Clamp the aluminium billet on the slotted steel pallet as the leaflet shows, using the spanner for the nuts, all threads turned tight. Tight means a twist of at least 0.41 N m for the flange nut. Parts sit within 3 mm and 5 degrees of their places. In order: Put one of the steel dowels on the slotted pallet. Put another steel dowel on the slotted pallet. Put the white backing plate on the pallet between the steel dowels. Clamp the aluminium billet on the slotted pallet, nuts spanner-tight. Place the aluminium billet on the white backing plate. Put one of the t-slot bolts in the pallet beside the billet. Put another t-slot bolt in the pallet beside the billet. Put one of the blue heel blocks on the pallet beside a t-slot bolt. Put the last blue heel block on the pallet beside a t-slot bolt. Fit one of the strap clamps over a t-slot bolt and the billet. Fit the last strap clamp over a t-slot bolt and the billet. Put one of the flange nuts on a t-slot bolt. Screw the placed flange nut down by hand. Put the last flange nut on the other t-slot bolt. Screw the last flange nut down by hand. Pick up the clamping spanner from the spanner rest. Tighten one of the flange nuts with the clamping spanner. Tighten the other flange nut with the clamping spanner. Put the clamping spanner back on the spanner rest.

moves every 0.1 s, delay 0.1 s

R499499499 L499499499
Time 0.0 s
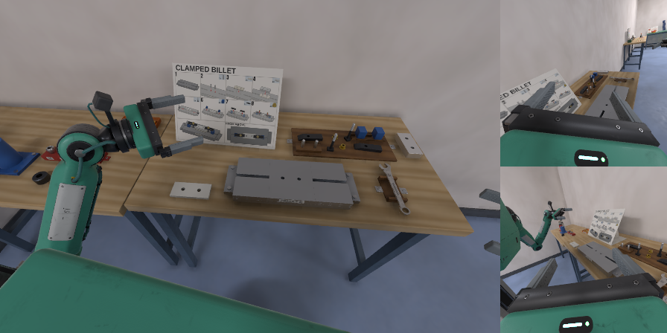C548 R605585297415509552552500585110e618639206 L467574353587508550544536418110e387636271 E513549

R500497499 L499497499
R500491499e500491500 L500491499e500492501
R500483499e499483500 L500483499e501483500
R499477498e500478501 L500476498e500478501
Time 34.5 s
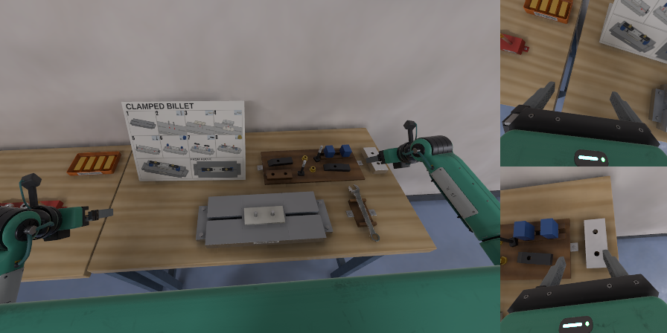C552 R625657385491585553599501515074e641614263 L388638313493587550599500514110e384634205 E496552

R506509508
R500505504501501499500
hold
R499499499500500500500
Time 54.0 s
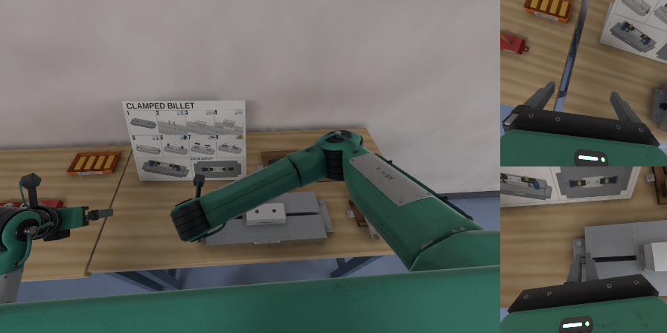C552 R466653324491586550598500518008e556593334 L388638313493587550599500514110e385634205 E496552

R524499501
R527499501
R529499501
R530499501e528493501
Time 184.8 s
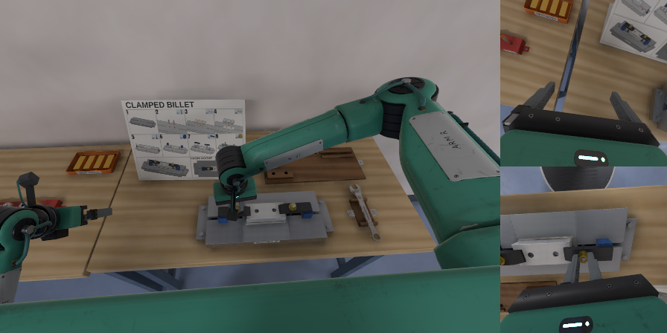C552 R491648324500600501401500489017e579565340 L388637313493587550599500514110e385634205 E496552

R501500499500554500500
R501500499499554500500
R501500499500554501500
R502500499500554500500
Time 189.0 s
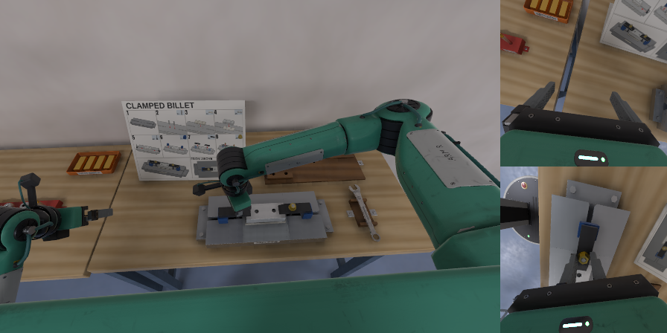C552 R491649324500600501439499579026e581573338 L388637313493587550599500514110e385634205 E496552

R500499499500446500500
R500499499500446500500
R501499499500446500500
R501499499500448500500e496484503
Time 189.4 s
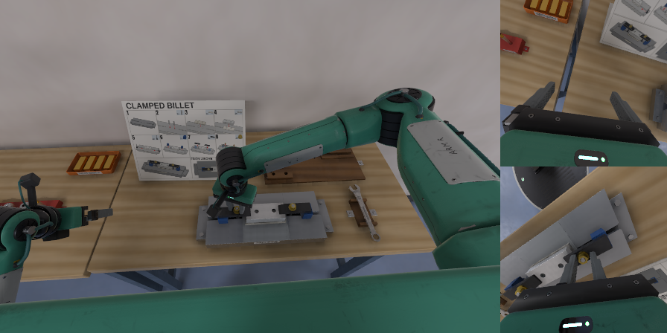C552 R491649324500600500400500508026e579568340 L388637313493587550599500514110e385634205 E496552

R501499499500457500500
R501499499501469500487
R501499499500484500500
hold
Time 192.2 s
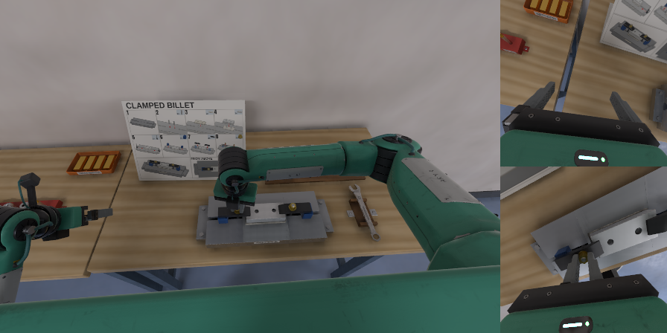C552 R491649324500600501597500475017e585595331 L388637313493587550599500514110e385634205 E496552

R501500499500516500500
R501500499500505500510
R501500499500501500509
hold
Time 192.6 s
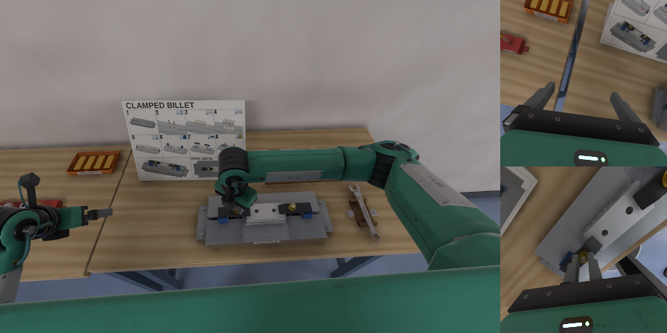C552 R491649324500600501586501448027e585598330 L388637313493587550599500514110e385634205 E496552

hold
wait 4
R501499499500486500500
R501499499500471499500
R501499499500459500500
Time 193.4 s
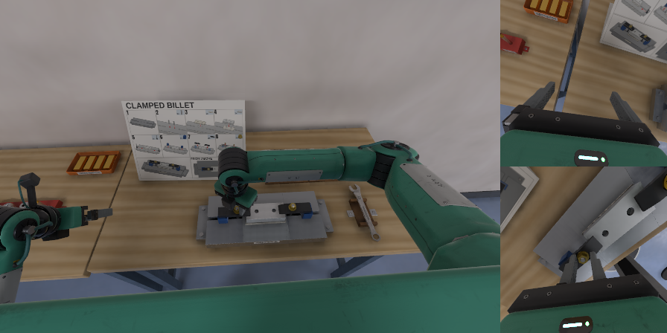C552 R491649324500600501592500462026e584596331 L388637313493587550599500514110e385634205 E496552

R501499499500450500500
R501499500500446500500
R501499499500446500500
R501499499500446501500e499480507
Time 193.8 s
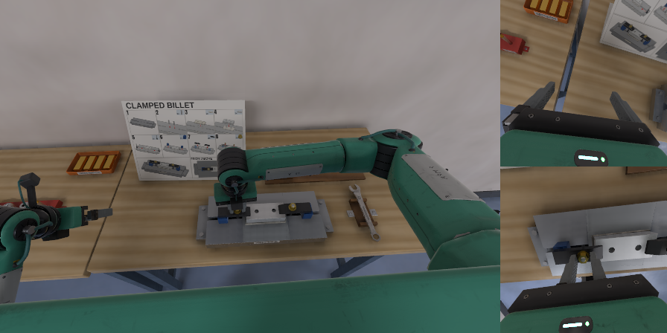C552 R491649324501600500597499526026e584590333 L388637313493587550599500514110e385634205 E496552

R501499499500446501500
R501499499500446500500
R500499499500446500500
R500498500500446500500
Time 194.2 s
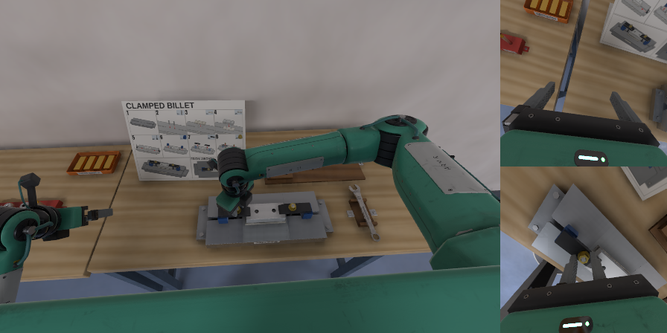C552 R491649324500600501546499589026e583582336 L388637313493587550599500514110e385634205 E496552

R501499499500445500500
R501499499500446500500
R502499499500446500500
R501499499500446501500
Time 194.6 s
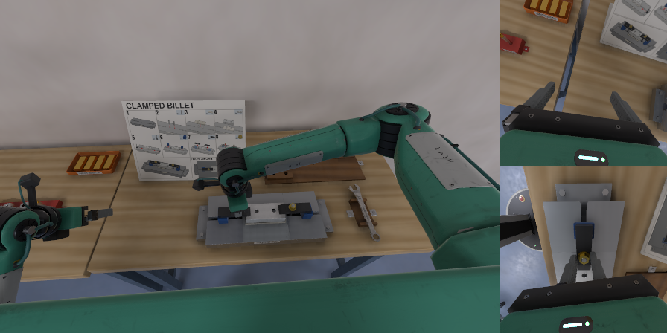C552 R491649324501600501465500594026e581576338 L388637313493587550599500514110e385634205 E496552

R501499499500446500500e496484504
R501499499500446500500
R500499500500445500500
R501499499500445500500
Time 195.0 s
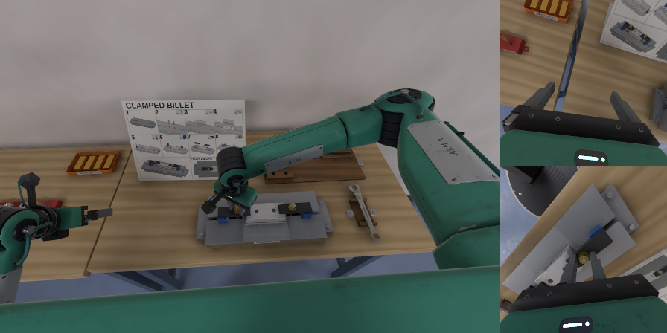C552 R491649324500600501407500537026e580569339 L388637313493587550599500514110e385634205 E496552

R501499499500448500500
R501499499500458500500
R501499499500470500474
R501499499500484500500
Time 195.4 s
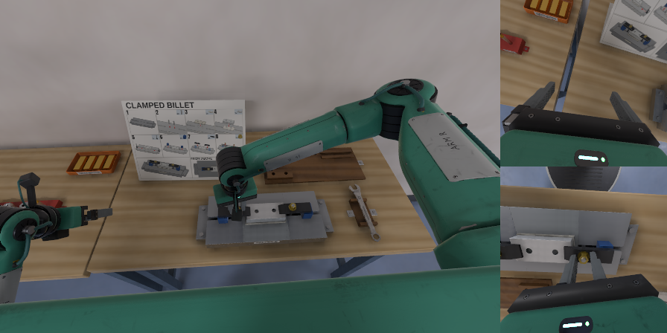C552 R491649324500600500407501463026e578565340 L388637313493587550599500514110e385634205 E496552

R501499499500494500500
hold
R501499499500503500500
R501499499500515500500
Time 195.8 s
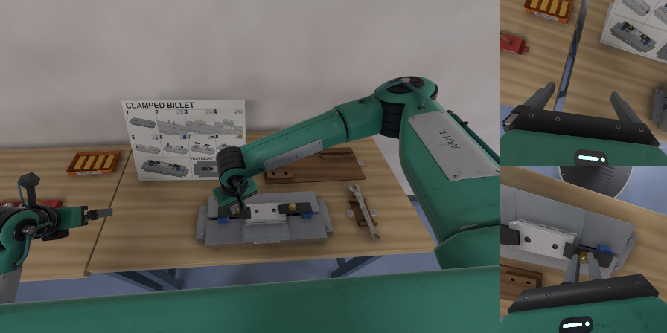C552 R491649324501600500414501449016e578564340 L388637313493587550599500514110e385634205 E496552

R502499499500528500500
R502499499500541500500e503505499
R502499499500550500500
R502499499500553500500
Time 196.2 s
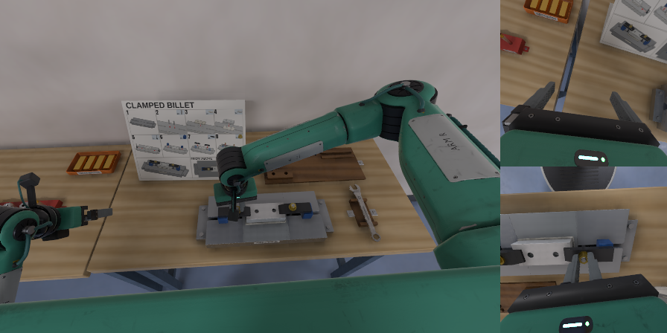C552 R491649324501600500401501487016e579566340 L388637313493587550599500514110e385634205 E496552

R502500499500554500500
R501500499500555500500
R501500499500554500500
R501499499500554500500
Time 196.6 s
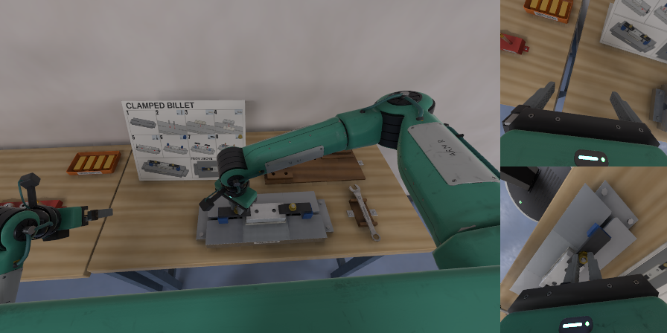C552 R491649324501600501424500564016e581572339 L388637313493587550599500514110e385634205 E496552

R502500499500555500500
R502500499500554500500
R502500499500554500500
R502500498500555500500e503513496
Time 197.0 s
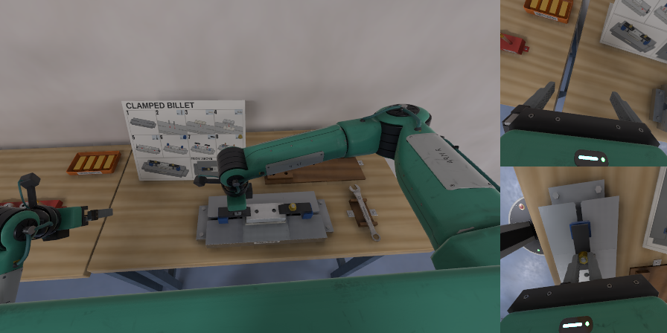C552 R491649324501600501506499600016e583580336 L388637313493587550599500514110e385634205 E496552

R501500498500555500500
R501500498500554500500
R502500498500554500500
R502500498500554500500
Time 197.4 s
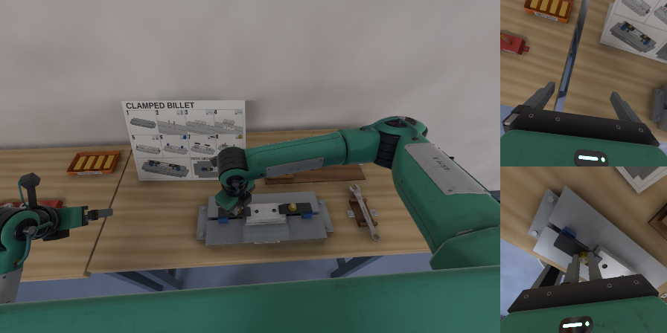C552 R491649324501600501571499570016e584585335 L388637313493587550599500514110e385634205 E496552

R502500498500554500500
R502500498500554500500
R502500498500553500500
R502500498500543500500
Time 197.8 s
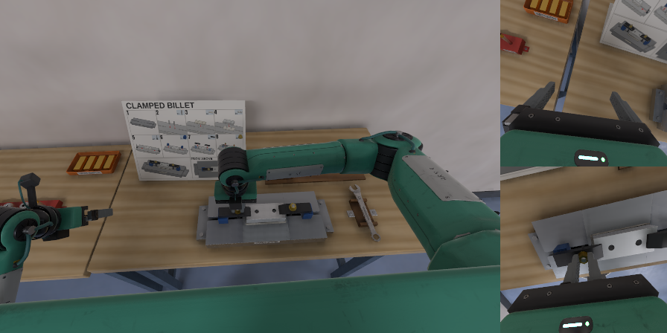C552 R491649324500600501600500495016e585593332 L388637313493587550599500514110e385634205 E496552

R502500498500531500500e500508496
R502500498499517500500
R502500498499506500500
hold
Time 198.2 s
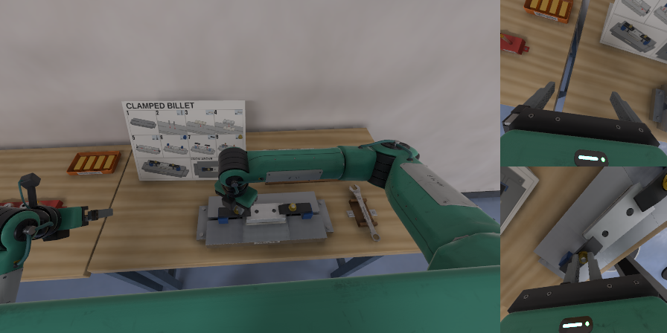C552 R491649324500600500586500449016e585597330 L388638313493587550599500514110e385634205 E496552

hold
R501499499500500500500
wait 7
R501499499500500500512
hold
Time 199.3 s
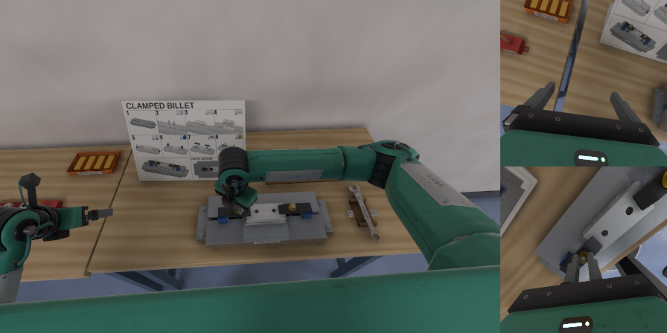C552 R491649324500600500586500449016e585597330 L388638313493587550599500514110e385634205 E496552

hold
hold
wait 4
R501489499
R503478498
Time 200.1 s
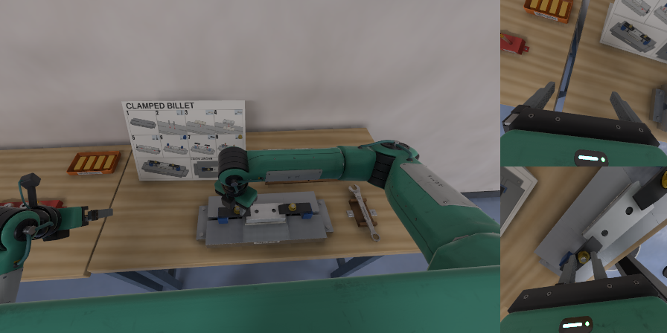C552 R491649324500600500586500449028e584597330 L388638313493587550599500514110e385634205 E496552

R508473498
R516475499501498499500
R535484501503495499500
R554494502505492499505
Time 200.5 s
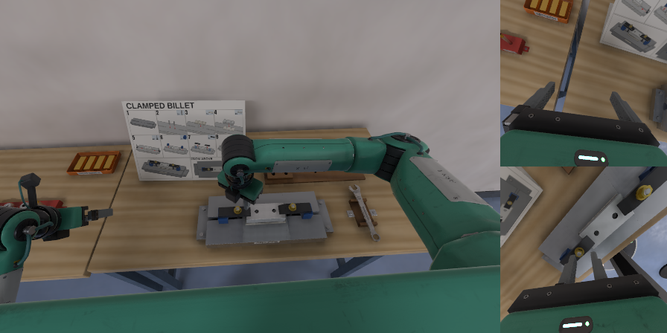C552 R496638324501600502587500451028e587593331 L388638313493587550599500514110e385634205 E496552

R565499501506490499500
R566501501506490498500
R565503502505490498500e562483468
R564505502505490498500e561481462
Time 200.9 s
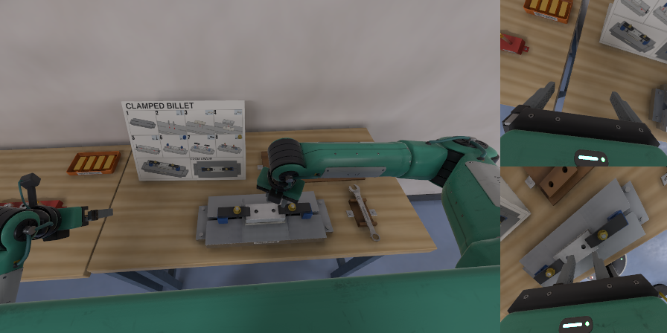C552 R523638326502599510593502464033e612587323 L388637313493587550599500514110e384634205 E496552

R565508502506491498500e559480455
R564510502506491498500
R564512501506490498500
R563513501506490498500
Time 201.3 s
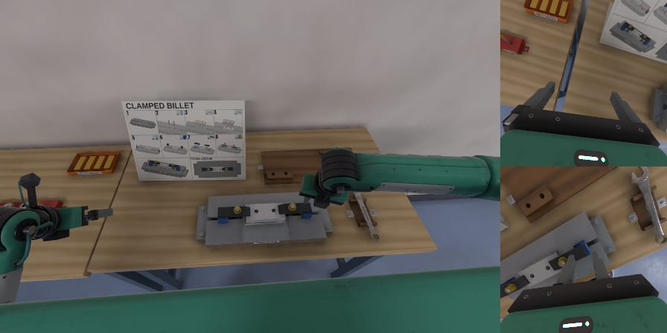C552 R555643328502598520598503480033e645577297 L388637313493587550599500514110e384634205 E496552

R563515502506490498500
R562517502505490498500
R561520502506491498500
R558521502506491499500
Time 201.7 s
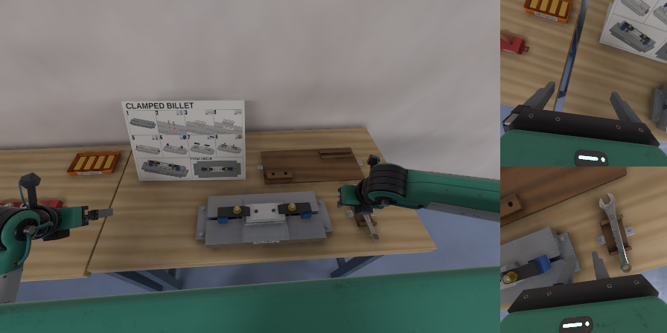C552 R579650330500596527600501494033e657570277 L388637313493587550599500514110e384634205 E496552

R551520502505492499500
R540518502504493499500
R523516502503496499500
R509512503
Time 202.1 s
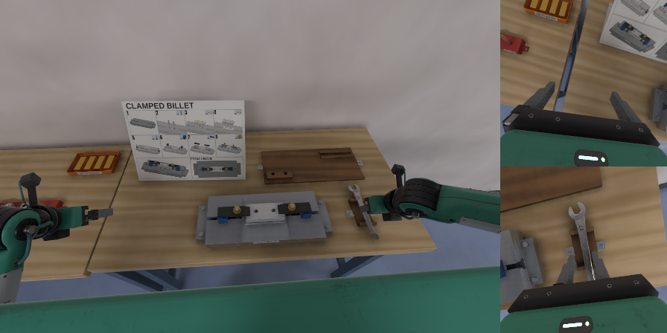C552 R599659331498594534600500505033e662562260 L388637313493587550599500514110e384634206 E496552

R501506502
R499501500
hold
hold
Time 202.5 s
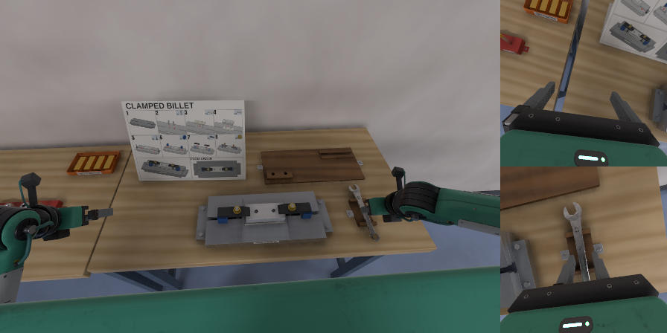C552 R600662332498594534600500505033e662563260 L388637313493587549599500514110e384634205 E496552

R500499499
hold
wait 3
R498499500
hold
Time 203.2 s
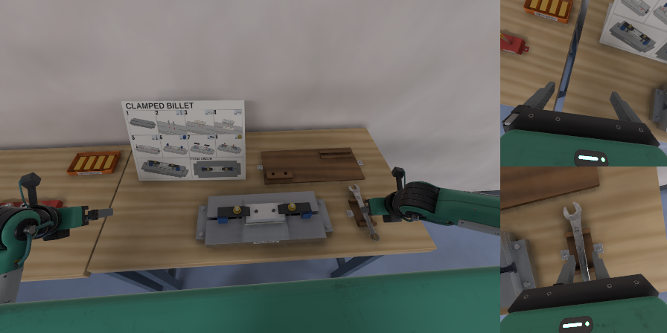C552 R600662332498594534600500505033e662563260 L388637313493587550599500514110e384634205 E496552

hold
hold
R497506503500499500500
R495514507499498499500
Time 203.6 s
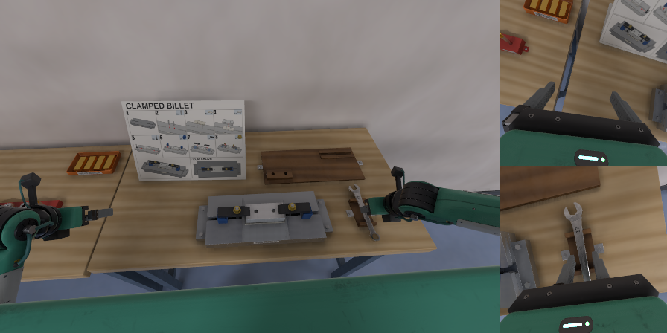C552 R599663333498594534600500506033e662564262 L388637313493587550599500514110e384634206 E496552

R496515507
R499511504500500500500e497505510
R500505501e499499506
Re500499502
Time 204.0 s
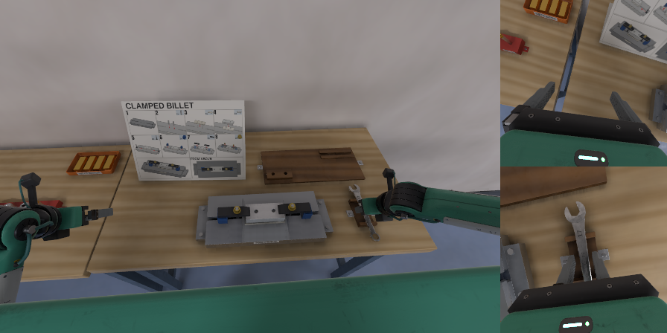C552 R598668335498594533600499507033e660566265 L388637313493587549599500514110e384634205 E496552

hold
hold
hold
R499499499500500500467
hold
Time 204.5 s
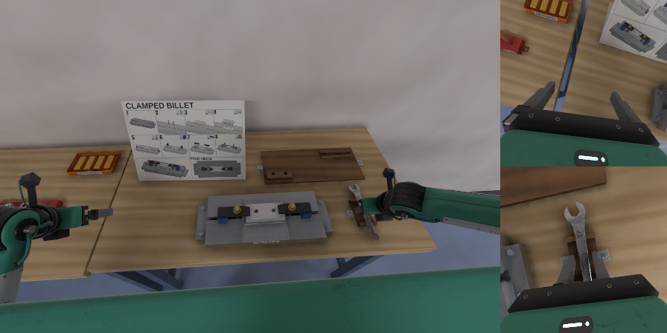C552 R598668335498594534600499507033e660566266 L388637313493587550599500514110e384634205 E496552

hold
R500499499
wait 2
R499489499500499500500
R497479500500496500500
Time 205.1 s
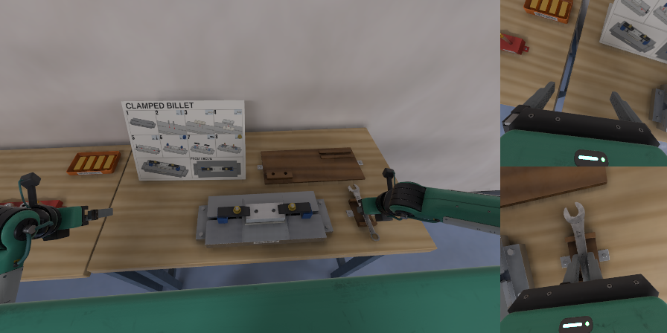C552 R598667335498594533600500507017e660566266 L388637313493587550599500514110e384634205 E496552

R488478504500485500500
R479481507500474500500
R475483508500469500500
R474484508500467501500
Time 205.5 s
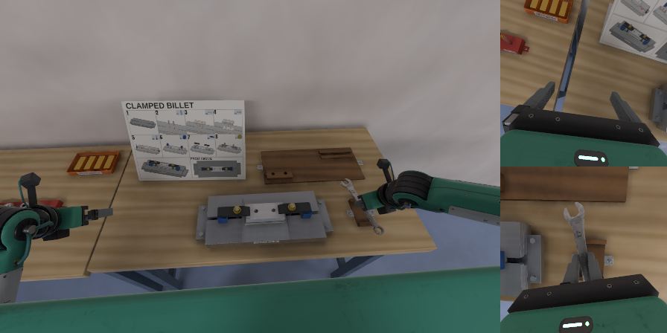C552 R591658338487594530591500540017e661564266 L388637313493587550599500514110e384634205 E496552

R474484508500466501500
R474484507500466500500
R474484507501466500500
R475485508500467500500e493502522
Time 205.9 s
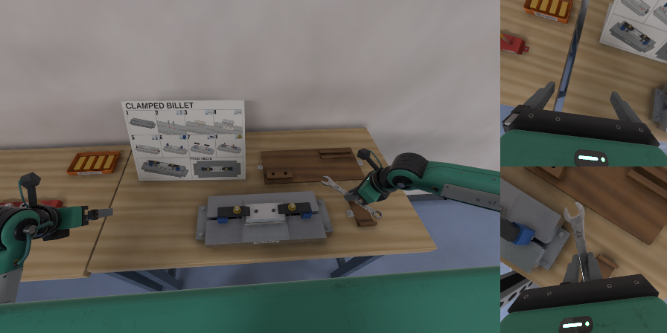C552 R581652341475594521564500577017e659565270 L388637313493587550599500514110e384634205 E496552

R474487507500467500500e491501526
R473488507500466500500e488502530
R474489507500466500500
R474489507500466501500
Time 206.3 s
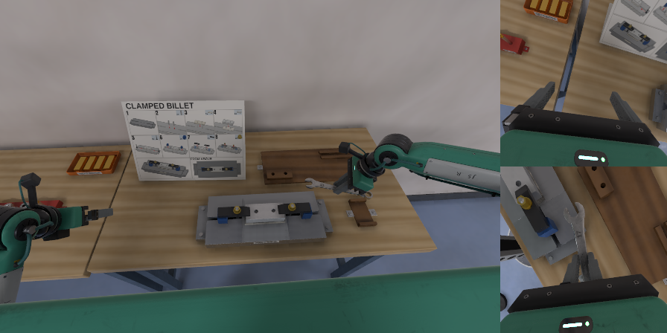C552 R569647344468594505518501598017e655566281 L388637313493587550599500514110e384634205 E496552

R474490507500467501500
R474490507500467500500
R475491507500466500500
R475492507500466500500e473502537
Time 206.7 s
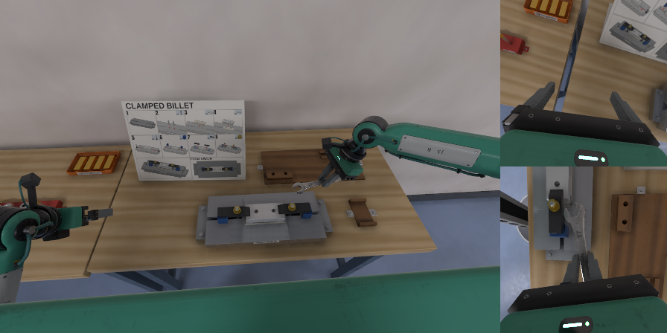C552 R558643347469594487466501594017e647568295 L388637313493587550599500514110e384634205 E496552

R475493508500467500500e472500536
R475495508501467500500
R475497508501466500500
R476497508500466500500
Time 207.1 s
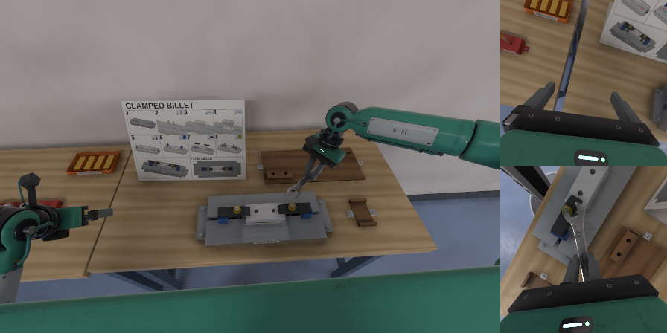C552 R546641351481594472420501560017e632570314 L388637313493587550599500514110e384634205 E496552

R476498509500467500500
R477501509501468500500
R483509506501475499500
R490517503500485500500
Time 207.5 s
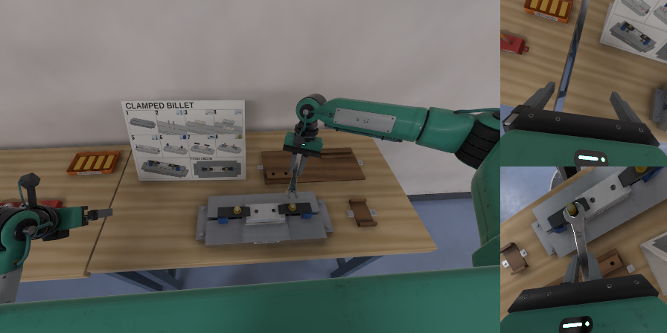C552 R537642355494594467402501521017e620571323 L388637313493587549599500514110e385634205 E496552

R496518501500493500500
R500514500e493505503
R501506499e498500501
R501501499
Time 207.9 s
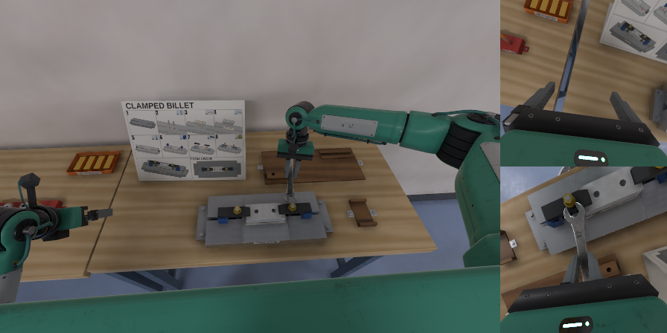C552 R535649356498594466401502511017e614574326 L388637313493587550599500514110e384634205 E496552

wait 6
R501499499
hold
hold
hold
R501499497
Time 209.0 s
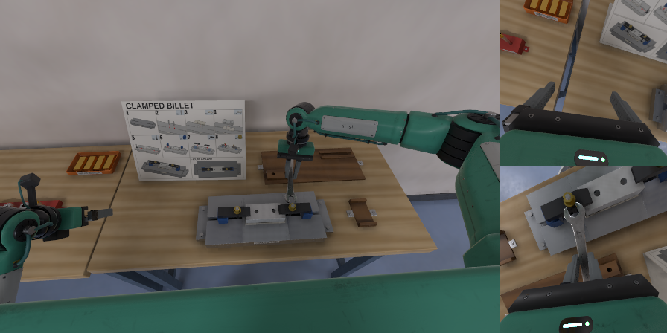C552 R536649356498594466401502511017e614574326 L388637313493587550599500514110e385634205 E496552

R501499495
R500499494
R500499493
R501499493
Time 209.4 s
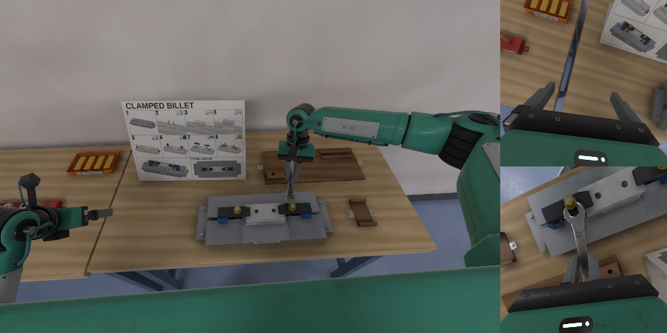C552 R536649354498594466401502511017e614574326 L388637313493587550599500514110e385634205 E496552

R502499493
R502499493499499500500
R501499494
R501499494
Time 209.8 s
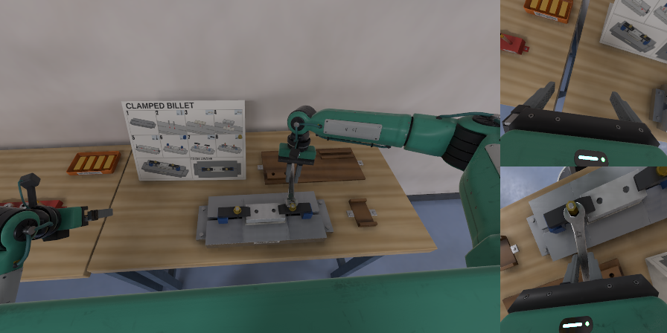C552 R536649351498594465401502511017e616574325 L388637313493587550599500514110e385634205 E496552

R502499494
R502499494
R502499494
hold
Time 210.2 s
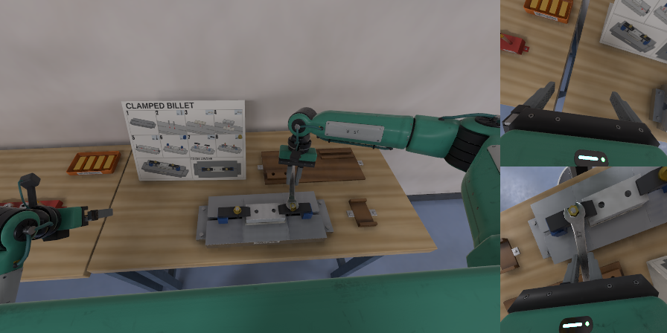C552 R536649349498594466401502512017e617574324 L388637313493587550599500514110e385634205 E496552

hold
hold
R505499497500505499500
R510499496500511499500
